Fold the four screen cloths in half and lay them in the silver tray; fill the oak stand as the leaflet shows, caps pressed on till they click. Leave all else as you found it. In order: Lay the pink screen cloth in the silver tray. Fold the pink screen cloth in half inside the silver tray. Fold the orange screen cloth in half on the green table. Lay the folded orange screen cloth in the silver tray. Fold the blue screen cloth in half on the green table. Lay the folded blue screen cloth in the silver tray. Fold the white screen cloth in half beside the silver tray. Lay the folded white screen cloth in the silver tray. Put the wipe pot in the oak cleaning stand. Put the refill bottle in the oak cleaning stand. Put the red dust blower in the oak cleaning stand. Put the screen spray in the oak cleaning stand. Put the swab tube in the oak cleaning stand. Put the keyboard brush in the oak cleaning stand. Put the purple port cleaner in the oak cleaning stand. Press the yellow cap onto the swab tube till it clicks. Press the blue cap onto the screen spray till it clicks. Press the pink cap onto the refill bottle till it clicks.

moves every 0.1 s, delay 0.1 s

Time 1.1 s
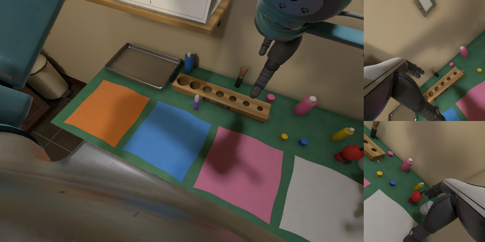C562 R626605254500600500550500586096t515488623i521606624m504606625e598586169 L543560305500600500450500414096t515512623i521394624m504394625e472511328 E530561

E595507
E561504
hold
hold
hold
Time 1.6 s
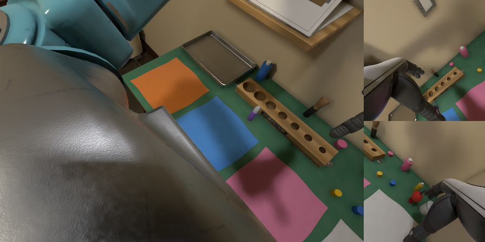C563 R624604201500600500581500559096t515488623i521606624m504606625e564585134 L569560281500600500419500441096t515512623i521394624m504394625e513510330 E554563

hold
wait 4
L501502499500501500500
L502504497499503500500e503508500
L504506495499504499500e504516504
Re500500501 L505508495499506499500e505520503
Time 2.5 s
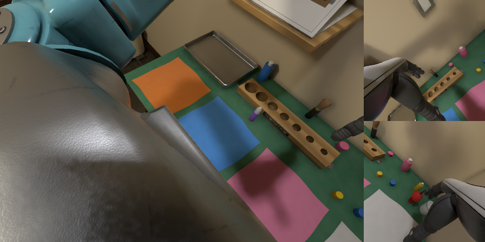C563 R624604200500600500581500558096t515488623i521606624m504606625e563585134 L570560280500600500417500444096t515512623i521394624m504394625e515512331 E554563

L506511493498507499500e506524502
L506513491497508498500e505530504
L507515491497508497500e505536503
L508516491497508497500e504541503
L509517491497508496500e503545500
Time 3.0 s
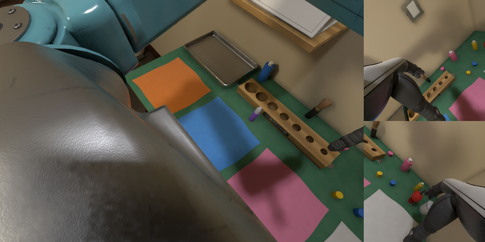C563 R624604200500600500581500558096t515488623i521606624m504606625e563585134 L574566276503600495411500455096t515512623i521394624m504394625e517526332 E554563

L508518491496508496500e500549499
L508518493496507495500e497552496
L507519496496505495500e494554494
L506521499497503495500e490555491
L504523502497501495500e486555488
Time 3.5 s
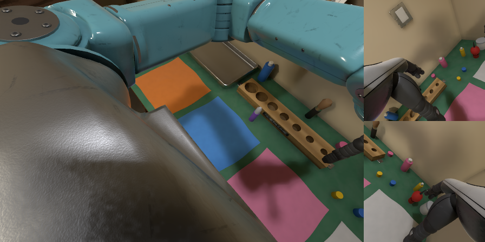C563 R624604200500600500581500558096t515488623i521606624m504606625e563585134 L578576272509599488406505466096t515512623i521394624m504394625e517552331 E554563

L502524506498499495500e481554486
L500526510499497497500e478552483
L497528514500495498500e475549480
L494531516501494499500e472546479
L490532518502493501500e470541478
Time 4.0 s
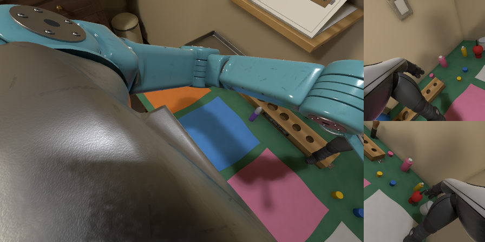C563 R624604200500600500581500558096t515488623i521606624m504606625e563585134 L579589275516598485407510464096t515512623i521394624m504394625e507580322 E554563

L487533520502492502500e470536477
L484533520503492504500e469532476
L481533519504492505500e470527476
L479531517504493505500e471522478
L478529516504494506500e473519480
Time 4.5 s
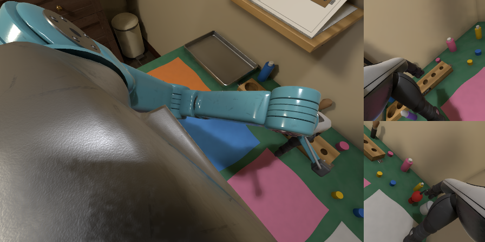C563 R624604200500600500581500558096t515488623i521606624m504606625e563585134 L572607286512599491413507452096t515512623i521394624m504394625e490599310 E554563

L479525515504494506500e477514481
L481521512504495506500e480510484
L483518509504496505500e484508487
L486514507503497504500e488506490
L491509505501498503500e492503493
